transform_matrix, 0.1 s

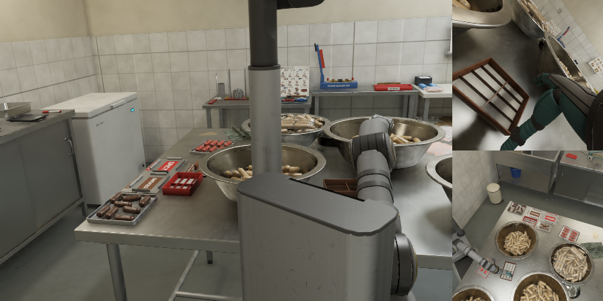R 611 330 936, 0 0 -100, 76 65 0, 81, tips 13 -28 92, 18 107 92, 3 107 94. Base. Camera -539 -274 1433, 63 71 -30, 73 -68 -6
matrix: -0.648 0.762 0.002 0.611 0.762 0.648 0.000 0.330 -0.001 0.001 -1.000 0.936; gripper: 0.081; thumb: 0.013 -0.028 0.092; index: 0.018 0.107 0.092; middle: 0.003 0.107 0.094
base: 0.000 0.000 0.000

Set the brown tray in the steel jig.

matrix: -0.653 0.757 0.002 0.592 0.757 0.653 -0.001 0.370 -0.002 0.001 -1.000 0.924
